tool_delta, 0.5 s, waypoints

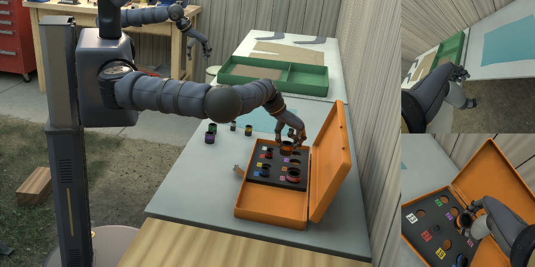R 322 627 1236, 0 100 -1, 100 0 9, 33, tips 14 22 124, 24 71 126, 6 69 125, -10 43 56, -22 42 51. L 15 521 1861, 1 100 0, -97 0 -24, 60, tips 15 -9 124, 21 -84 126, 4 -85 125, -12 -85 122, -28 -87 109. Base. Camera 726, 2 44 90, 100 -5 0

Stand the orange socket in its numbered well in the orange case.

R464523530500500500485t502522494i498487497m500490497r500500500l500500500 L499500500500500500501t500500500i500500500m500501500r500500500l500500501 B500500500
